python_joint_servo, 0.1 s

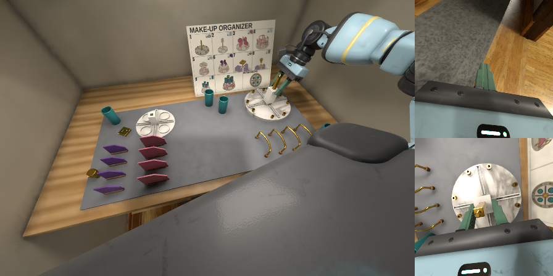R joints -49 113 63 66 -58 78 -89, 530 -523 903, 6 35 -94, 99 -15 0, 35. L joints 29 18 -113 38 -85 45 -156, -161 268 388, -82 0 -57, 1 100 0, 0. Torso joints 398. Base. Head -25 56. Camera 182 -30 1290, 51 -24 -83, -42 -91 0
right.servo_j([-0.862, 1.968, 1.103, 1.154, -1.017, 1.354, -1.560])
right.gripper.move(0.035)
left.servo_j([0.514, 0.317, -1.980, 0.661, -1.475, 0.786, -2.722])
left.gripper.move(0.000)
torso.move(0.398)
base.move(0.000, 0.000, 0.000)
head.move(-0.437, 0.977)

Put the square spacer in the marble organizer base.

right.servo_j([-0.883, 1.971, 1.094, 1.151, -1.012, 1.326, -1.572])
right.gripper.move(0.000)
left.servo_j([0.514, 0.316, -1.980, 0.660, -1.475, 0.787, -2.722])
